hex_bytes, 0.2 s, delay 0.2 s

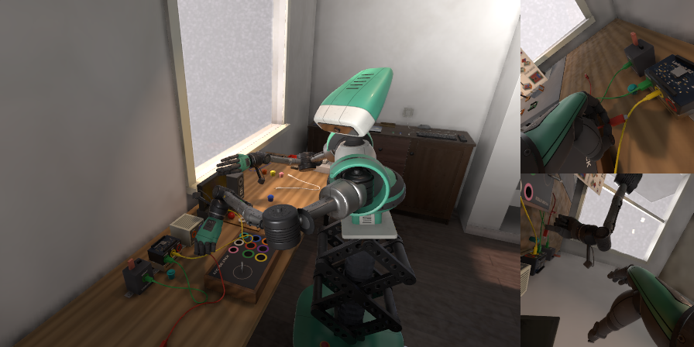R -164 468 1061, -97 14 -20, 14 -34 -93, 96, tips 15 -12 123, 21 106 124, 4 106 125, -13 107 122, -28 104 102. L -201 674 805, -9 99 5, 37 -1 93, 0, tips 17 -38 107, 19 -53 108, 6 -44 68, -10 -41 60, -22 -40 55. Base. Camera 746, 0 41 91, 100 0 0

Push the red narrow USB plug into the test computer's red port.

800800800800800800000800800800800800800800800800800800800800800800800800800800800800FF3800800800800800800800800800800800800800800800800800800
